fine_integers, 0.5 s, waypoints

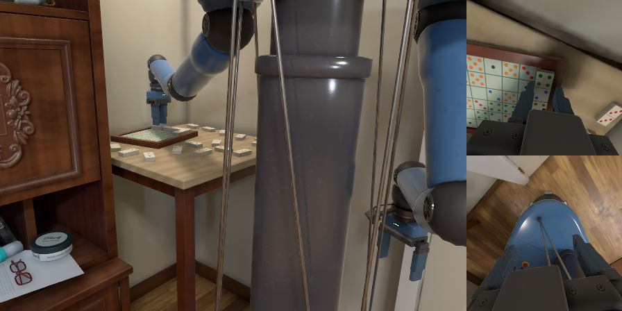R 153 -210 603, 0 0 -100, -76 -65 0, 94. L 535 672 828, 0 0 -100, 99 -14 0, 34. Base. Camera -712 -74 1078, 91 31 -26, 33 -94 2
15326,-20999,60326,28508,-13194,-26,9400,53452,67245,82769,-23701,-20599,-52,3421,0,0,0

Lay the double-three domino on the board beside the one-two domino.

15331,-21007,60312,28511,-13196,-27,9400,65291,53147,82669,-26936,-16271,44,4121,-1,0,-3
